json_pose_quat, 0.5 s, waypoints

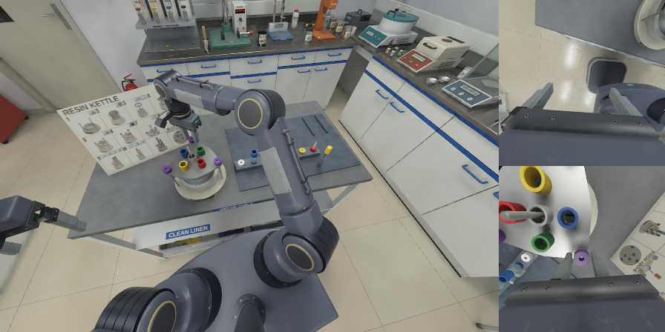R 575 12 166, 0 0 -100, 72 70 0, 36. L 271 341 286, 0 0 -100, 0 -100 0, 110. Base. Head -22 55. Camera 39 -26 659, 53 -22 -82, -37 -93 0
{"right": {"position": [0.575, 0.012, 0.166], "rotation": [0.001, -0.389, -0.921, -0.001], "gripper": 0.036}, "left": {"position": [0.271, 0.341, 0.286], "rotation": [0.000, 1.000, 0.000, -0.001], "gripper": 0.110}, "base": [0.000, 0.000, 0.000], "head": [-0.384, 0.960]}

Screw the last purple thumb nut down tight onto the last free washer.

{"right": {"position": [0.575, 0.011, 0.167], "rotation": [0.001, 0.032, -0.999, -0.003]}}
